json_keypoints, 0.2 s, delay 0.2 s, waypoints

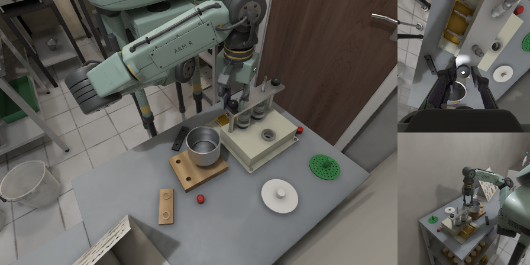R 532 31 192, 0 0 -100, 86 51 0, 33. Base. Camera 868 -249 609, -56 27 -78, 50 86 -6
{"arm": {"points": [532.3, 30.9, 311.7, 509.5, 17.6, 191.7, 555.1, 44.3, 191.7]}, "base": [0.0, 0.0, 0.000]}

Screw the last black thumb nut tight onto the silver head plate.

{"arm": {"points": [531.4, 30.4, 311.8, 518.5, 7.3, 191.8, 544.2, 53.5, 191.8]}, "base": [0.7, 0.6, 0.000]}
